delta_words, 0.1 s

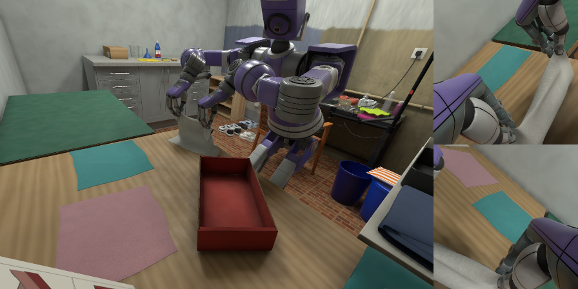R -141 290 818, 0 100 0, -67 0 -75, 0, tips 12 38 124, 21 49 125, 4 51 126, -13 47 122. L -15 288 718, -1 100 0, 94 1 33, 0, tips 14 -39 125, 20 -52 126, 3 -50 125, -13 -47 121. Base. Camera 406, 4 46 89, 100 -8 0

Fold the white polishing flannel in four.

R right 9 down 14 away 11 tipaway 0t505520493i499489496m501492496r500500500 L right 9 down 14 away 10t502479492i499514494m501505497r500500500 B500500500
